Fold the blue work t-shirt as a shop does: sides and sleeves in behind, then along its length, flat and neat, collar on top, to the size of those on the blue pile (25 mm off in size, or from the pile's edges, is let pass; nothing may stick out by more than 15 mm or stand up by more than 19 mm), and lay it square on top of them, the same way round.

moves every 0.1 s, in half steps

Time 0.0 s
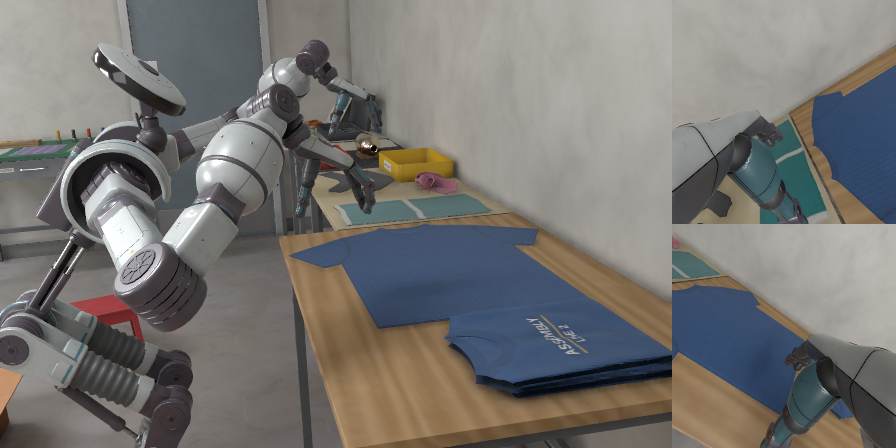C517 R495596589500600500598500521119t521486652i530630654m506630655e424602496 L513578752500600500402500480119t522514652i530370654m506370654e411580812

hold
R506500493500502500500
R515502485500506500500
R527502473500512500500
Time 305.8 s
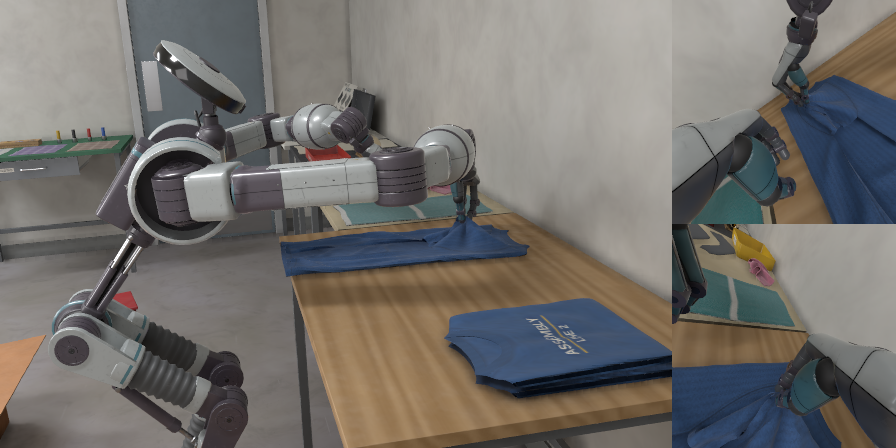C517 R587639707498600496550504586000t521547654i529564655m504559653e530580581 L537627727500600500401500488031t521467653i530417654m506416654e437585814

R495520528502494499500
R496518521502496499500
R496512515
R497506508500498500500
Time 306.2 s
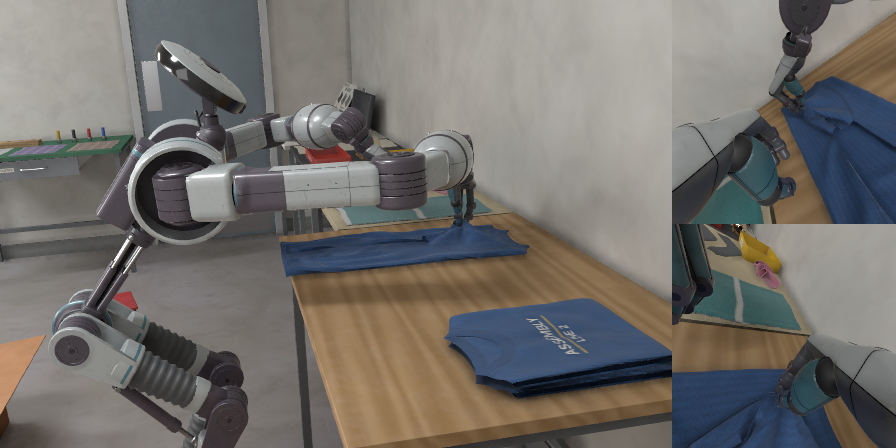C517 R586643712499600497547503588000t521547654i529564655m504559653e531582585 L537627727500600500401500488031t521467653i530417654m506416654e437585814

hold
hold
hold
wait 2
R500502500502500499500
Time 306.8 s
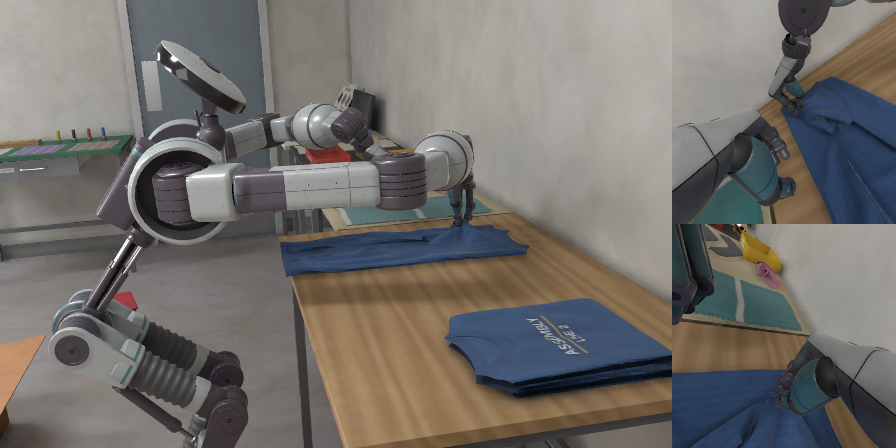C517 R586643712498600497547503588000t520548654i530564655m504559653e531583585 L537627727500600500401500488031t521467653i530417654m506416654e437585814

R501506502
R500512500504500498500
R498516501505500498500
R498518501505500498500
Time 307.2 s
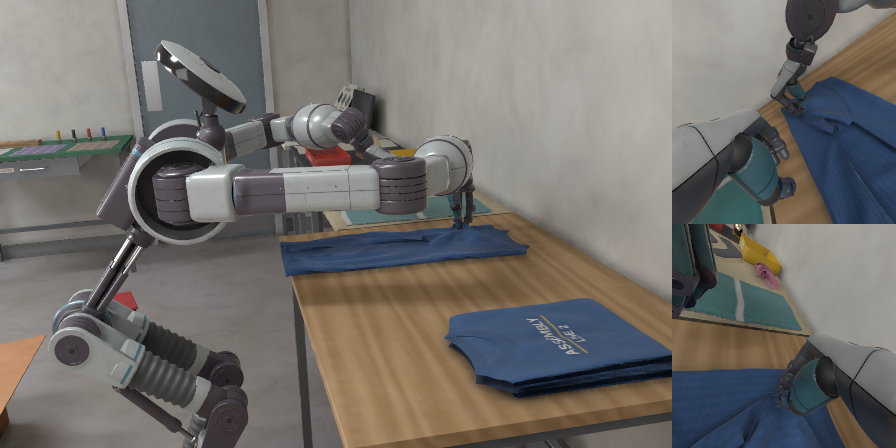C517 R586646712500600500547500588000t520548654i530564655m504559653e531584583 L537627727500600500401500488031t521467653i530417654m506416654e437585814

R499516503505500498500
R500512500505500498500e500504489
R500508500
R500506500
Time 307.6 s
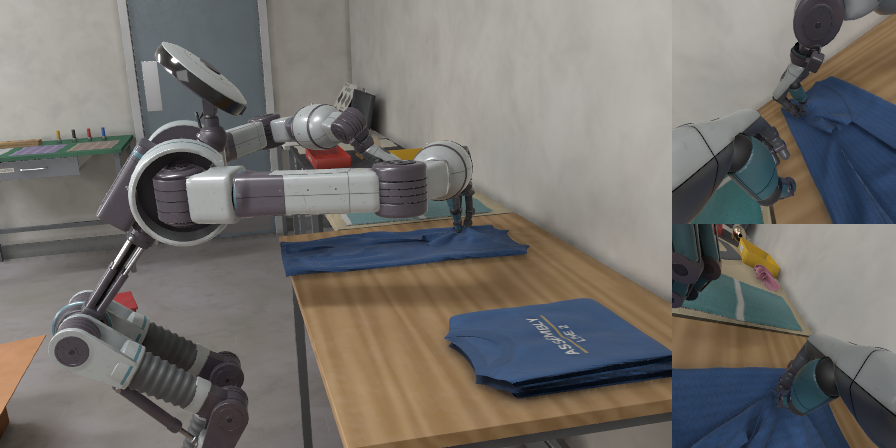C517 R586648712501600503547497588000t520548654i530564655m504559653e531586582 L537627727500600500401500488031t521467653i530417654m506416654e437585814

hold
hold
R500500500
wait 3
R501500502t505534485i499477490m502495496
R502500504t503514494i500495497m501507500
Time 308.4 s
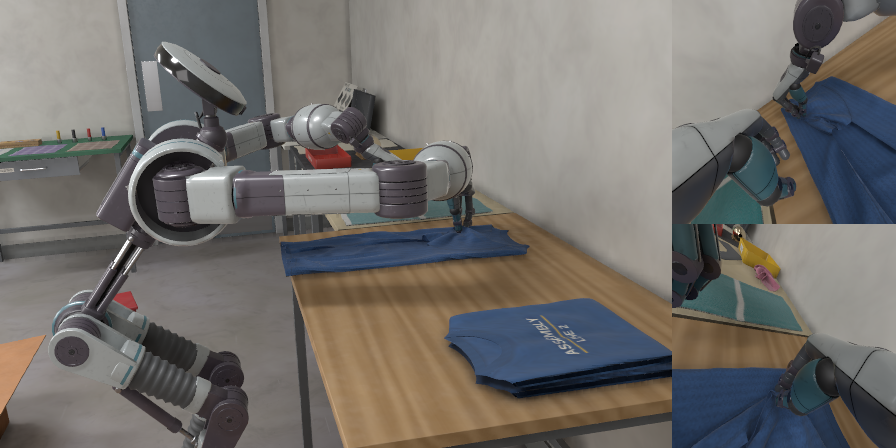C517 R586648713501600503547497588000t520548654i530564655m505560653e531586582 L537627727500600500401500488031t521467653i530417654m506416654e437585814

R502500504t501492499i500514501m501520502
R502500504t501485499i500518500m501516500
R502500504t501481500i500522500m501519501
R502500504t500487500i500512498m500509500
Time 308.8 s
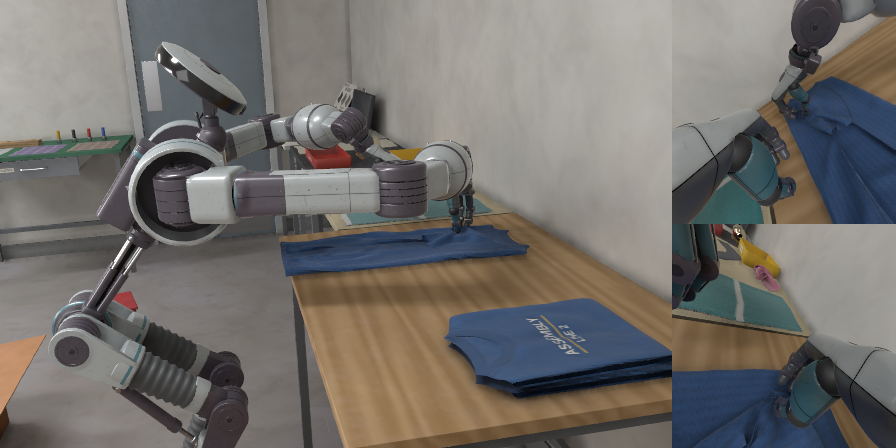C517 R586648714501600503547497588028t521534653i530584655m506581654e531586583 L537627727500600500401500488031t521467653i530417654m506416654e437585814

R504500509t500495501i500503499
R506498515t500500501
R507500516
R507500516i500499500
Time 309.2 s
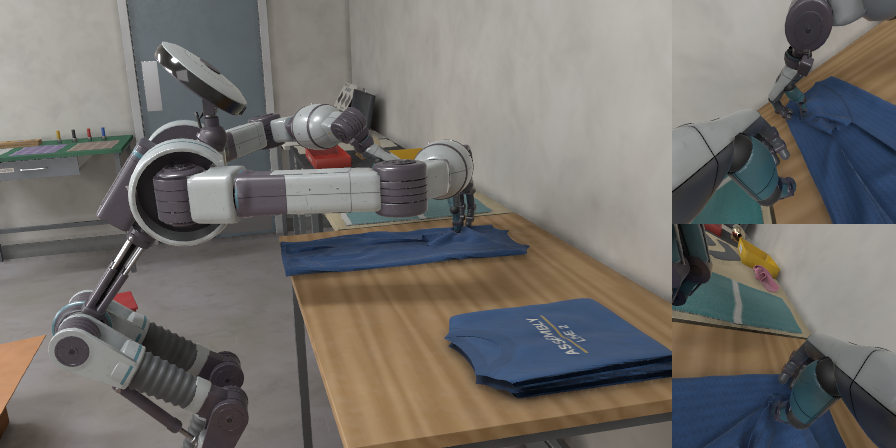C517 R587648716501600503547497588032t521532654i530584655m505583654e531587586 L537627727500600500401500488031t521467653i530417654m506416654e437585814

R506500515
R506498515
R507500516t500501499
R507500516t500502499
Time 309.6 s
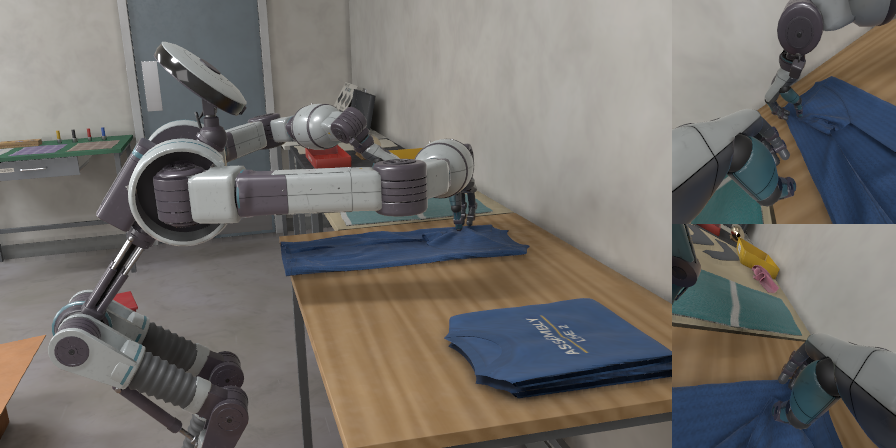C517 R589648720501600503547497588031t521532653i530584654m505583654e532587590 L537627727500600500401500488031t521467653i530417654m506416654e437585814

R506500515
R506496515
R503486507499502498500
R497474497499504498500e499474498
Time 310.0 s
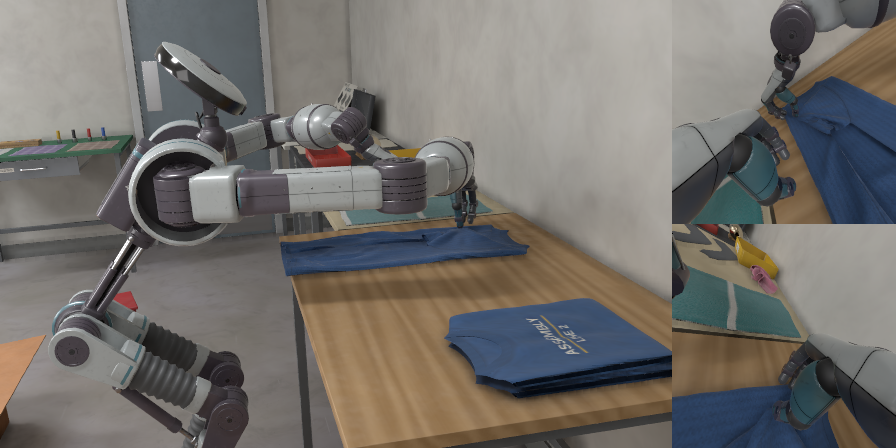C517 R590646722501600502548497588030t521533653i530584654m505583654e532587593 L537627727500600500401500488031t521467653i530417654m506416654e437585814

R492460488498508501500t500500501
R490452483497510503500
R485456476497512503500
R484458470496514502500
